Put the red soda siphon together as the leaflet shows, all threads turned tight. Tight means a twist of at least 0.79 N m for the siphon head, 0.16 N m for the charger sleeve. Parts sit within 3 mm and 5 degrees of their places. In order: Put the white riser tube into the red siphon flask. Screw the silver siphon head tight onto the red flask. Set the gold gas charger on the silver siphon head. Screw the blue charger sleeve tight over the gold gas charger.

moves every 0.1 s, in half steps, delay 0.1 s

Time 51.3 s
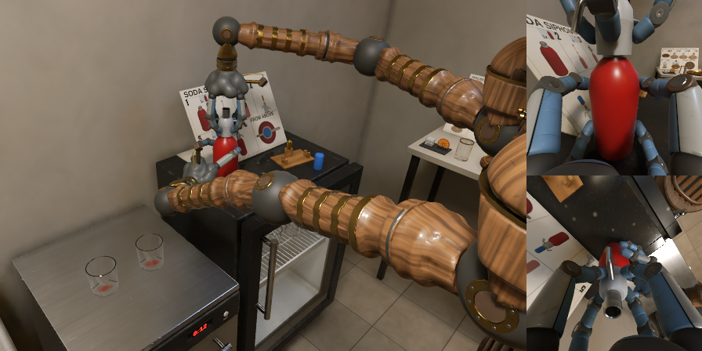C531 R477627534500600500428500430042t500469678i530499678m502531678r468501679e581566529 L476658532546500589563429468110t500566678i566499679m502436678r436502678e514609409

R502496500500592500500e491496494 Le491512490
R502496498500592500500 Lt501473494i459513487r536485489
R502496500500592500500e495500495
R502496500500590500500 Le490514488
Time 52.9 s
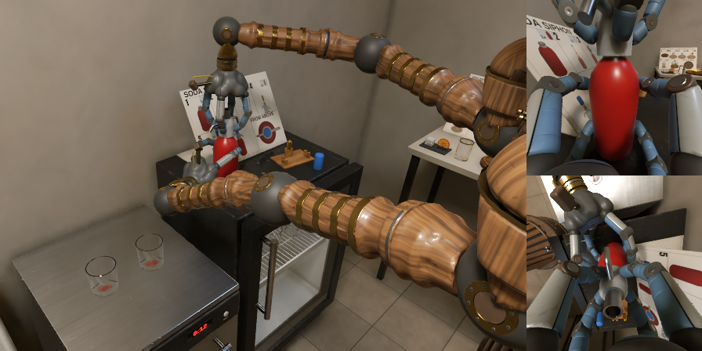C531 R477627534500600499519501598041t500469678i530497678m503531678r468502678e582564529 L476658532547500588563429467110t500566678i566499679m503436679r436501678e514610409

R502496498500548500500 Lt501473494i459515487
R502498498500548498500i464512477m489465478r538487477e487500494 Lt501473494
R502498498502544498500i465515477m487465478r537485476 Lt501473494
R500496498502536500500t501523487i465517477m485466478r537483476 Lt501473494
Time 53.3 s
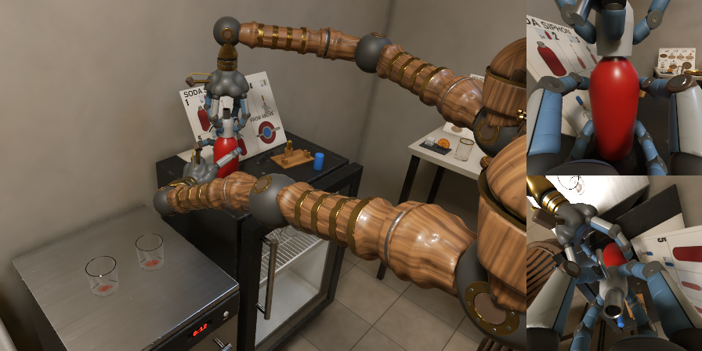C531 R477627534500600499550501586039t500470677i529493678m504529677r469506678e582563529 L476658532548500588562429466110t500566678i566499679m503435679r436501678e513610408

R500498500502522500500 Lt501473494r536483489
R500498500t501523487i466519478m484466478r537481476 Lt501473494
Rt501523487i466520478r537480476 Lt501474494
Rt501523487r537479475 Lt501474494i459516486m484540487
